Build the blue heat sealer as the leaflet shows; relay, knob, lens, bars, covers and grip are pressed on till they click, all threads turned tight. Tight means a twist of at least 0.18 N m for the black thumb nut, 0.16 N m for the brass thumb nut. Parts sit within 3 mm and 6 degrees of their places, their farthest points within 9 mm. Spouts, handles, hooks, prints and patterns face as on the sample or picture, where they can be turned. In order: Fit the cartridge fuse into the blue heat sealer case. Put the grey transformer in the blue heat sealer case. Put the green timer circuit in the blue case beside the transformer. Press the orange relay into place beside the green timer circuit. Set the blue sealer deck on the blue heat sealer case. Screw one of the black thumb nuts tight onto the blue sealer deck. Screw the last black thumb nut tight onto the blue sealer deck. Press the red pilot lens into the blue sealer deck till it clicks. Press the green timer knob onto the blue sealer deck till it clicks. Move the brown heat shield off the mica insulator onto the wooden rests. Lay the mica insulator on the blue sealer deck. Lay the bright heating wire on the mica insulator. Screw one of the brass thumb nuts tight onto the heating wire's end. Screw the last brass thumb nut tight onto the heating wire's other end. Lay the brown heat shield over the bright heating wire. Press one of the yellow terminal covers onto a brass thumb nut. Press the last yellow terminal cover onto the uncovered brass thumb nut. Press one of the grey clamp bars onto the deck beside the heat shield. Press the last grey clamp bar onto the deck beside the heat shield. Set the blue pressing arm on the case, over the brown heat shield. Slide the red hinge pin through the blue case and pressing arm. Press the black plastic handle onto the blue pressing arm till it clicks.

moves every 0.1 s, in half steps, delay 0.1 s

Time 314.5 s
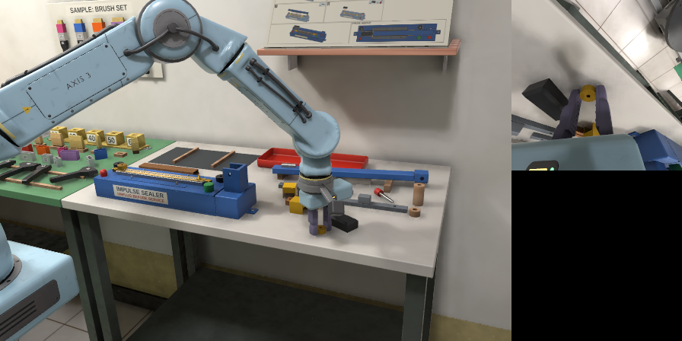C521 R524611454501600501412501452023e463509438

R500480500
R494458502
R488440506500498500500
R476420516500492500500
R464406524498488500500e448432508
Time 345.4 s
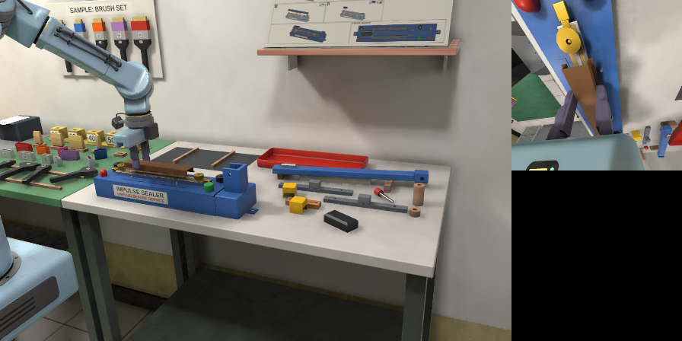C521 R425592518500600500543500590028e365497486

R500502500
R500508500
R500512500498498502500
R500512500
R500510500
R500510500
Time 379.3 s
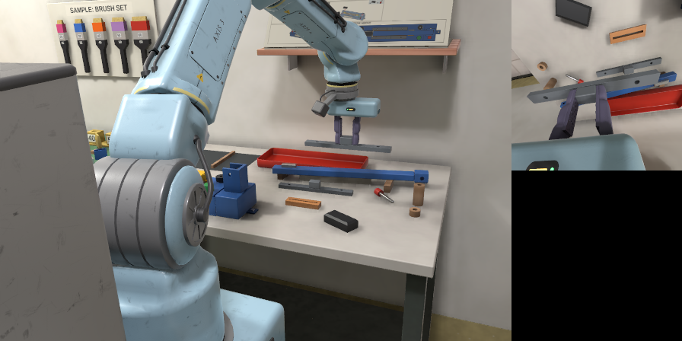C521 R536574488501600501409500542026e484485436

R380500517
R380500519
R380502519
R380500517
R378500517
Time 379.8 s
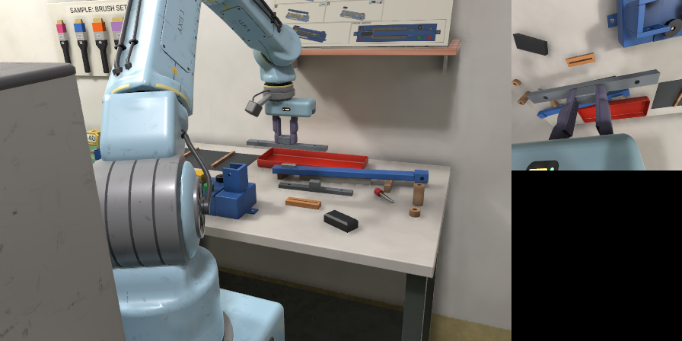C521 R503574493501600501409500542026e464481434

R376500519e426502494
R380500519
R380500519
R378500519
R376500519
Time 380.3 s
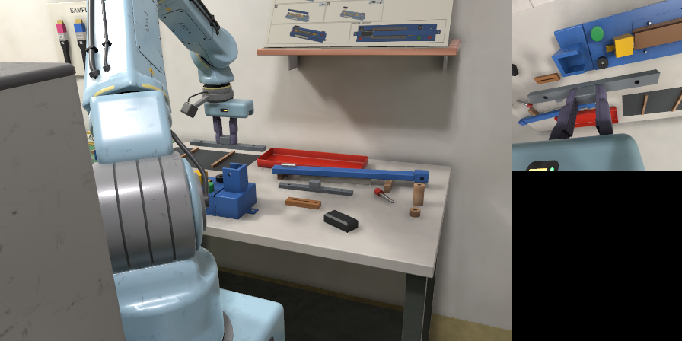C521 R470574499501600501409500542026e446482432

R374500519
R374502519
R380512519e436534500
R398524515
R432552510
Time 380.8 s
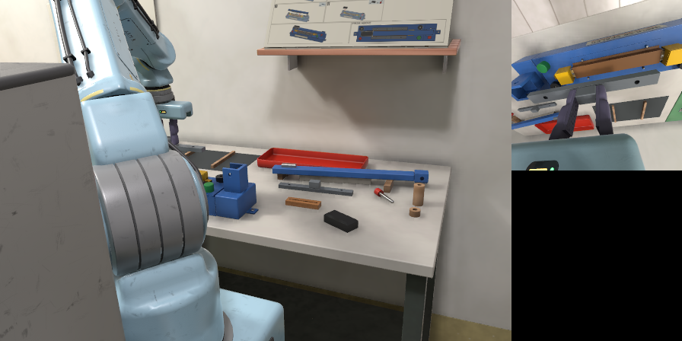C521 R434577504501600501409500542026e429489432

R466574506
R488570502
R498550500
R502526500
R502508500
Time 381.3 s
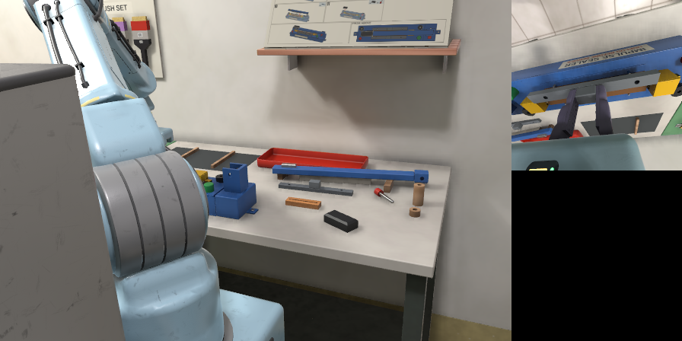C521 R429591505500600501409500542026e426497436

hold
hold
hold
R500504500
R500510502
R502510502
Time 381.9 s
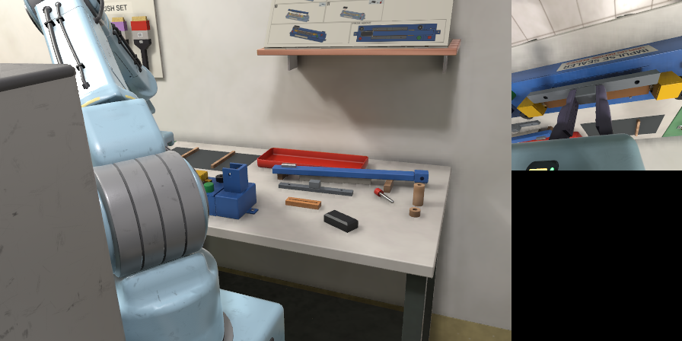C521 R429592505500600501409500542026e426498437

R502506504
R502504504
R502506504
R500510502
R500512500
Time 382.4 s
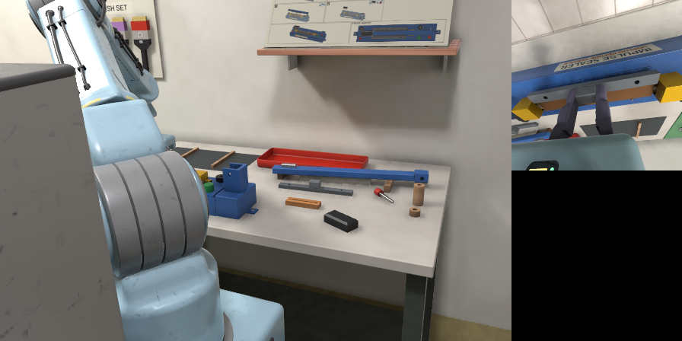C521 R430594506500600501409500542026e426500438

R500512500
R500508500
R500504500
hold
hold
R500500500
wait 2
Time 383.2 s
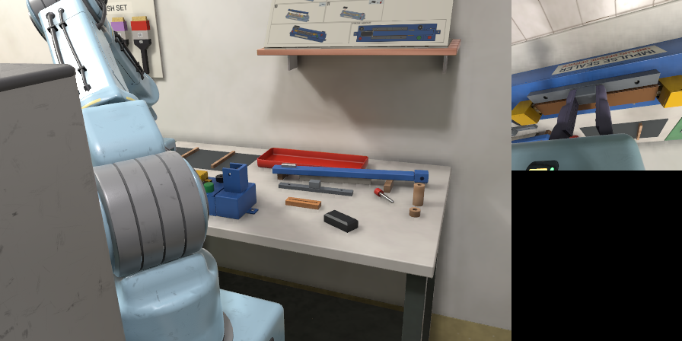C521 R430596506500600501409500542026e426500438

hold
R500500500500500500510
R500500500500500500506
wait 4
R500498502498500500506
R498492502
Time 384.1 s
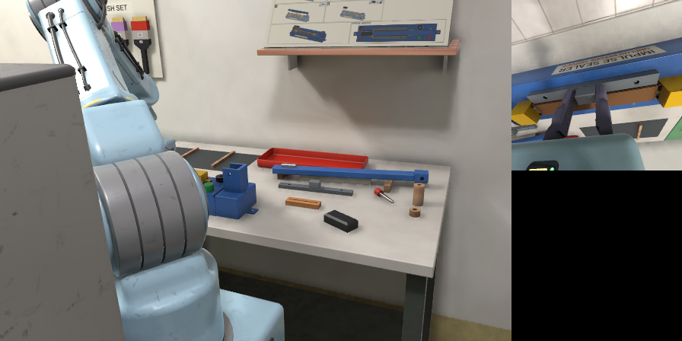C521 R430596506500600501409500542037e426500438

R498476502
R500460500
R514456500
R534460502
R570474506
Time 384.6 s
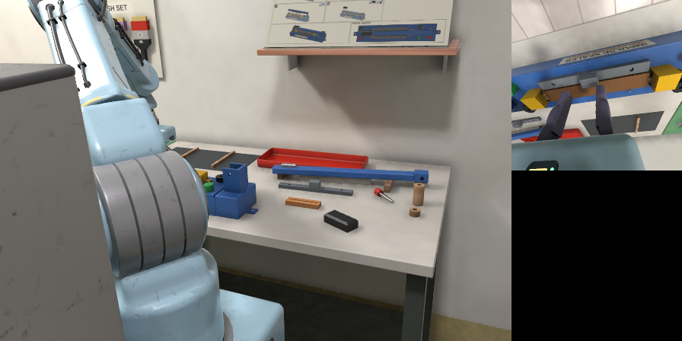C521 R435586507500600501409500542038e429495436

R598488507
R614496507
R620498507
R624500507
R626502507500498500500e566502520
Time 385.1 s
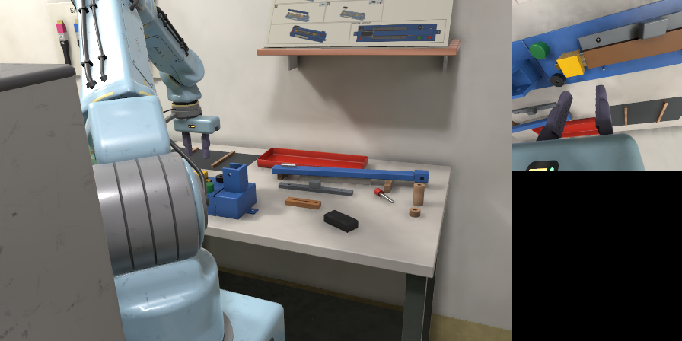C521 R463585508500600500409500542038e446492440

R624500507e566506520
R620500507e570510518
R626500507e574514518
R624502507
R624510507
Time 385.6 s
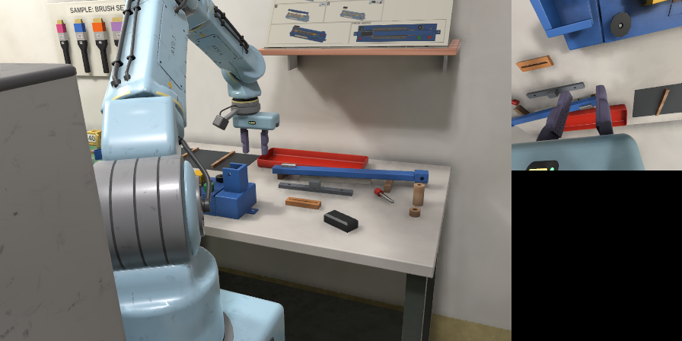C521 R498585510500600500409500541038e466496446

R620522507500498500500
R608542505
R588556505
R562550504
R540534502
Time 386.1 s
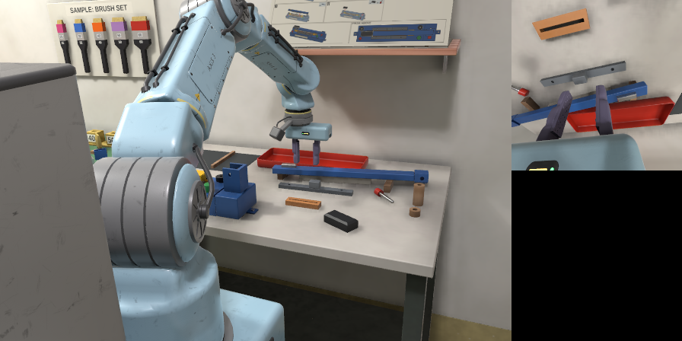C521 R524596511500600500408500540038e484508451

R518516502
hold
hold
hold
R500516500
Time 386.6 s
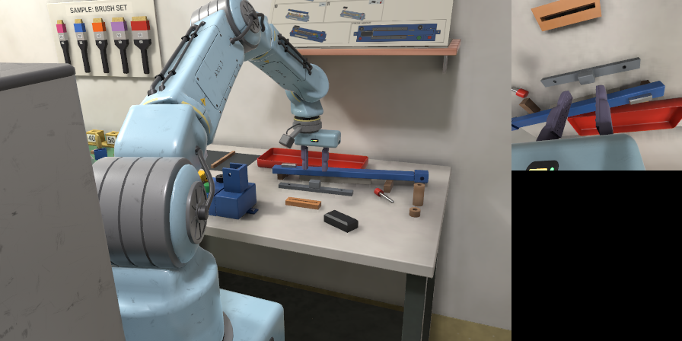C521 R527598511500600500409500540038e486510451

R502534500502498500500
R502546498
R502544498
R504532500
R504520500
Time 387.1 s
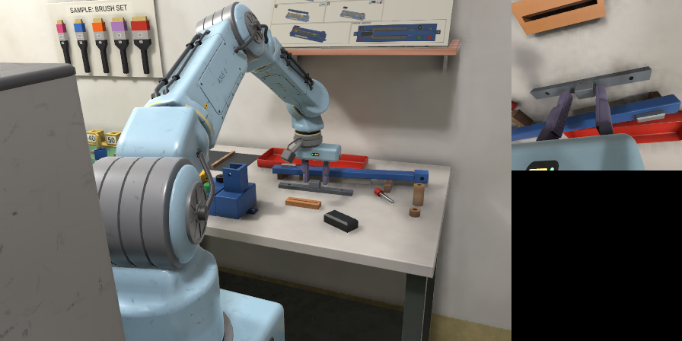C521 R528608511500600501408500540038e488515453

R504510498
hold
R500500500
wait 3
R500500500500500498480
hold
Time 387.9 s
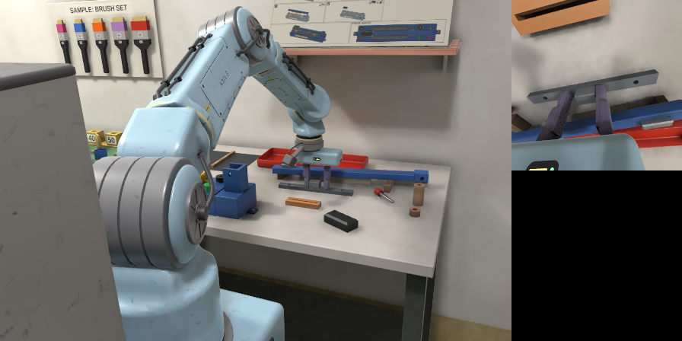C521 R528609511501600501408500540038e488516453

hold
hold
hold
hold
hold
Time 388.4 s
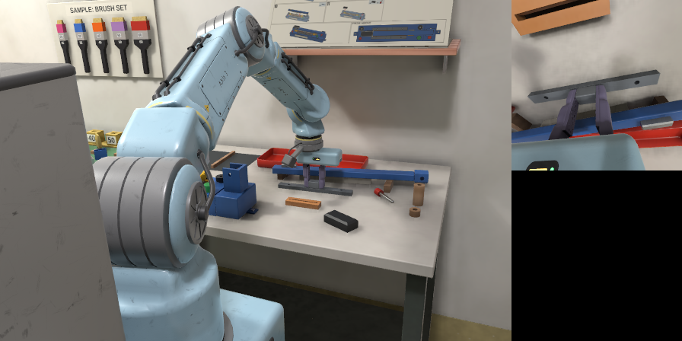C521 R528609511501600501408501540026e488516453

hold
R500490500
R500478500
R500452500
R498430500
R492412500
R480408500
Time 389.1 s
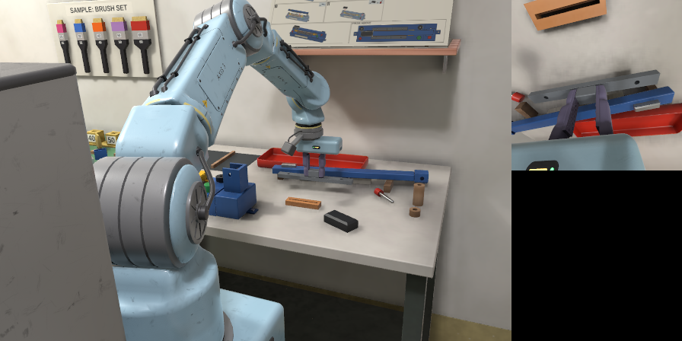C521 R527597511501600501408501540026e486507450

R450432502
R418458507
R392484507
R382496507
R368500509500502502500e418488495
